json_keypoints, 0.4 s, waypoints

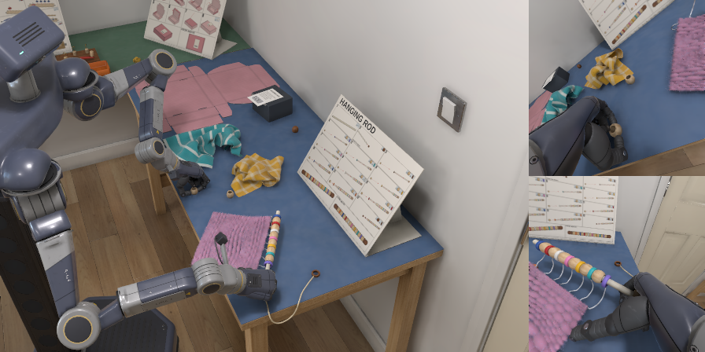R 577 -187 783, 9 47 -88, 100 -4 8, 36, tips 60 -13 115, 21 42 64, 5 33 87, -9 37 59, -15 24 69. L 368 208 778, 0 0 -100, -87 -49 0, 10, tips 17 -28 106, 18 -64 108, 6 -43 74, -10 -40 66, -21 -39 60. Base. Camera 570 -1165 1953, 1 78 -63, 100 -4 -2
{"right": {"points": [566.6, -242.7, 889.0, 549.3, -185.5, 781.2, 604.9, -187.5, 785.7], "thumb": [59.7, -13.0, 115.2], "index": [20.7, 42.4, 64.0], "middle": [5.2, 33.1, 87.0], "ring": [-9.4, 37.4, 58.9], "little": [-14.7, 23.9, 68.9]}, "left": {"points": [367.5, 208.9, 898.5, 354.7, 200.9, 778.5, 381.2, 215.9, 778.5], "thumb": [17.1, -28.0, 106.3], "index": [17.6, -63.6, 108.0], "middle": [6.1, -43.1, 73.9], "ring": [-10.0, -40.0, 66.3], "little": [-21.1, -38.8, 59.8]}, "base": [0.0, 0.0, 0.000]}

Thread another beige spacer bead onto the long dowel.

{"right": {"points": [566.5, -242.5, 889.3, 549.3, -185.4, 781.5, 604.7, -187.3, 786.0], "thumb": [59.6, -13.1, 115.9], "index": [20.6, 42.5, 63.5], "middle": [5.2, 33.1, 87.7], "ring": [-9.7, 40.2, 57.2], "little": [-12.5, 24.2, 68.0]}, "left": {"points": [367.4, 208.8, 898.6, 359.1, 203.4, 778.6, 376.6, 213.2, 778.7], "thumb": [18.1, -31.8, 105.1], "index": [18.2, -59.8, 106.2], "middle": [6.1, -43.1, 70.9], "ring": [-9.9, -40.0, 62.6], "little": [-20.6, -38.8, 56.7]}, "base": [-0.1, -0.1, 0.000]}
